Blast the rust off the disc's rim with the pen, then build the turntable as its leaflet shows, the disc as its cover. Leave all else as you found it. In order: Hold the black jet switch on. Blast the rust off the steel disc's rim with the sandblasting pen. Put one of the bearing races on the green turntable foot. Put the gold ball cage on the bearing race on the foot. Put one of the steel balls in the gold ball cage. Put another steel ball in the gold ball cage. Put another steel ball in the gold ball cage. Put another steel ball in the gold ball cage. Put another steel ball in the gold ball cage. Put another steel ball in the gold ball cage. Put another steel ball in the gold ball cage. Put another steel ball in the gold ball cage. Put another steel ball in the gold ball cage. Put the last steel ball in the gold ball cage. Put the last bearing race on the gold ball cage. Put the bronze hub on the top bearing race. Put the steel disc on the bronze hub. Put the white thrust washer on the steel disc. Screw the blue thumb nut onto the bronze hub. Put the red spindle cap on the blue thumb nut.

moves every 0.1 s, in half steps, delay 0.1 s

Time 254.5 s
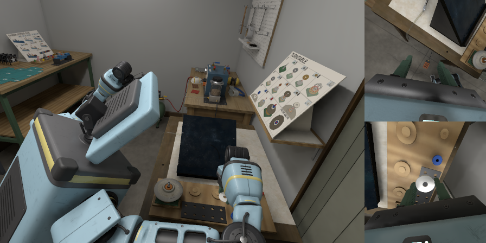C531 R556662383500600500541499409045e543613307 L456619486541591510525499403065e385625502

R402470525e497472520
R402476525
R402482525
R400490527
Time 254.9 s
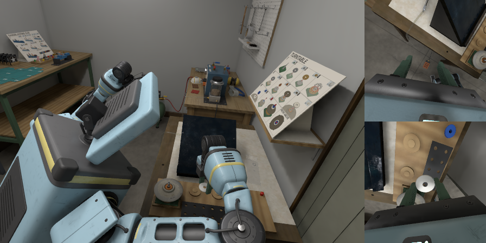C531 R533655388500600499541499409045e543608311 L456619486541591510525499403065e385625502

R400496527
R400500525e495476554
R402500525
R414506523
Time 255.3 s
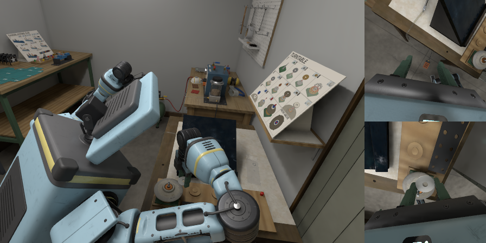C531 R514654393500600499541499409045e542603322 L456619486541591510525499403065e385625502

R431512517
R460518509
R483520504
R496514499
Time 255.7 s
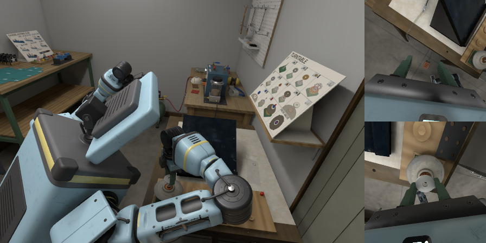C531 R499657397500600499541499409045e541601332 L456619486541591510525499403065e385625502

R500504500
hold
hold
hold
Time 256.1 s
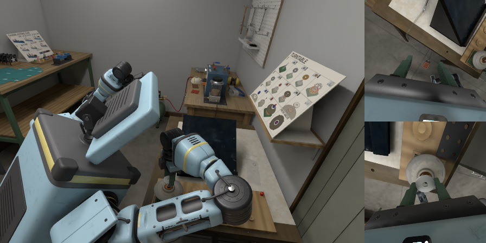C531 R498658397500600499541500409045e541602332 L456619486541590510525499403065e385625502

hold
hold
hold
hold
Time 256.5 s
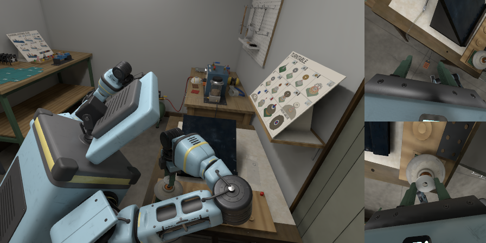C531 R498658397500600499541500409045e541602332 L456619486541590510525499403065e385625502

R500506498502500498500
R499512496
R499518496
R500524498
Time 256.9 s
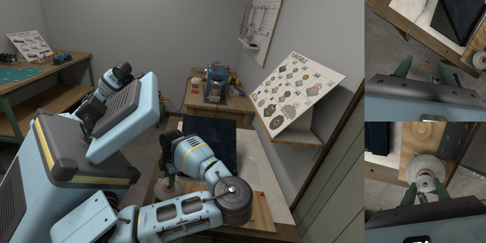C531 R498660396501600500541500409045e541602332 L456619486541590510525499403065e385625502

R500528500
R500528500e502506502
R500524500
R500516502
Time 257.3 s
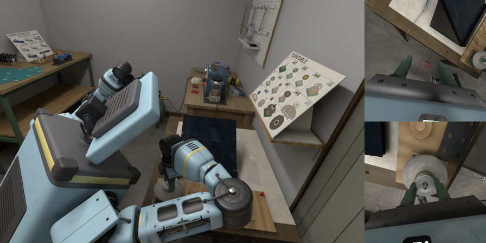C531 R498666396500600500541500409045e542605332 L456619486541590510525499403065e385625502

R500510500
hold
hold
hold
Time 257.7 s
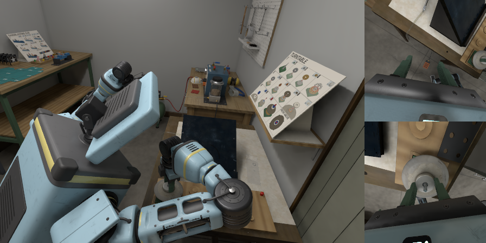C531 R498667396501600500541500409044e542605333 L456619486541590510525499403065e385625502

hold
hold
hold
hold
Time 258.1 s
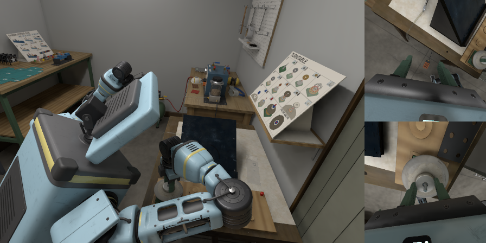C531 R498667396501600500541500409044e542605333 L456619486541590510525499403065e385625502

hold
R500502500500500500513
hold
hold
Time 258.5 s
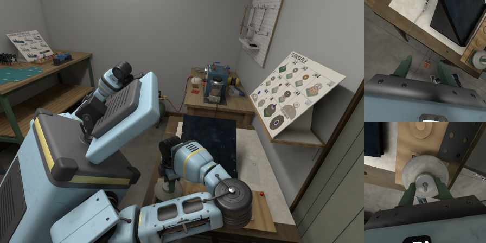C531 R498667396501600500541500409056e542605333 L456619486541590510525499403065e385625502

hold
R500492500
R500478500
R504460499500498500500
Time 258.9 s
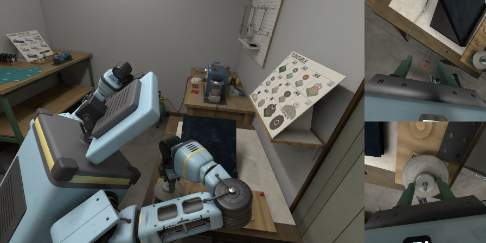C531 R498667396501600500541500409057e542605333 L456619486541590510525499403065e385625502

R510446497500496500500
R529454492500490500500
R557482481500482500500
R580504476500476500497
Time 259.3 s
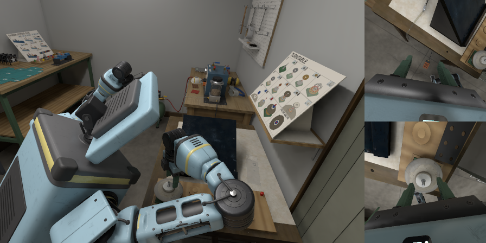C531 R503657395501600500546500411057e541602329 L456619486541590510525499403065e385625502

R591516472500472500500e509530435
R595520470498470500500e504524440
R595520470498470500500
R597520471500470500497
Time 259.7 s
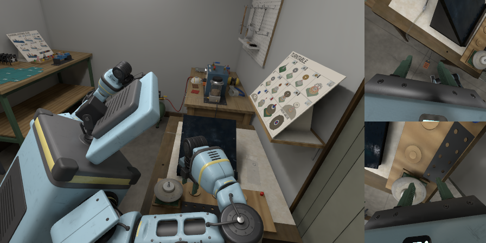C531 R520660390500600500562500421054e543608316 L456619486541590510525499403065e385625502

R597520471500468498500
R597520471500470498500
R594520472500472500500
R593524472500474500500e497516475
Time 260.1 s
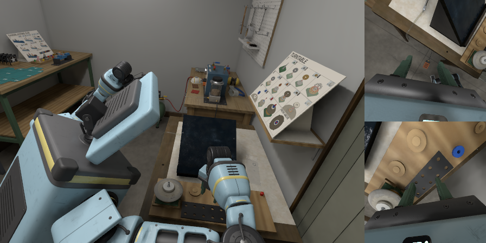C531 R543665383500600500579500439051e543614306 L456619486541590510525499403065e385625502

R593528472500480498500e497510479
R586528473500486498497
R574526478
R555522483
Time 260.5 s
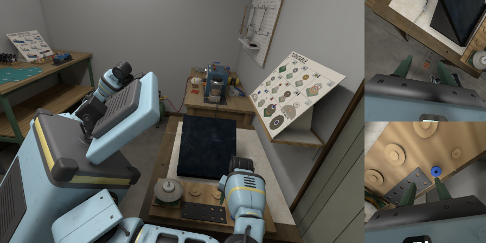C531 R562670377500600500587500450048e543617302 L456619486541590510525499403065e385625502

R536514489500498498500
R519508494
hold
R502500500
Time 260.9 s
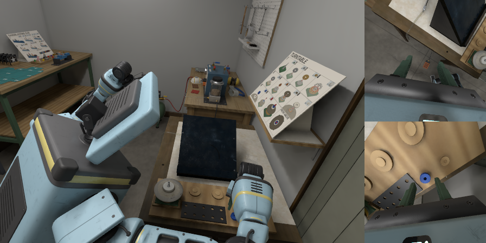C531 R569673375500600500587500451048e543619302 L456619486541590510525499403065e385625502

hold
hold
hold
hold
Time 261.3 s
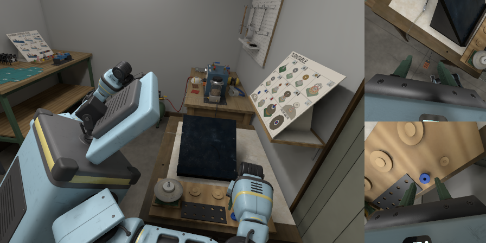C531 R569673375501600500587500451048e543619302 L456619486541590510525499403065e385625502

hold
hold
hold
R500510500
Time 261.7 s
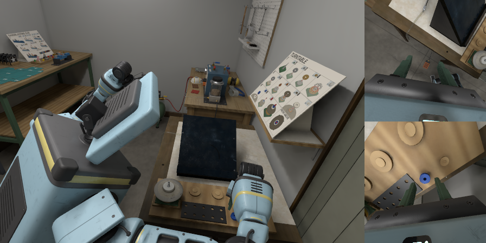C531 R569673375501600500587500451048e543619302 L456619486541590510525499403065e385625502

R498522502498500502500
R498534500
R500540500
R500534500
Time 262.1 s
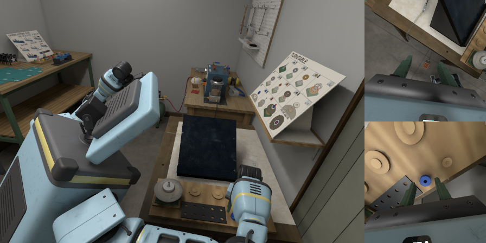C531 R569678375500600499587500451048e543621302 L456619486541590510525499403065e385625502

R500522500
hold
hold
R500504500500500500475
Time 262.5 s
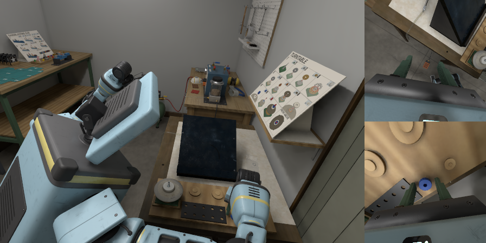C531 R569682375500600500587500451048e543623303 L456619486541590510525499403065e385625502

hold
hold
hold
R500496500
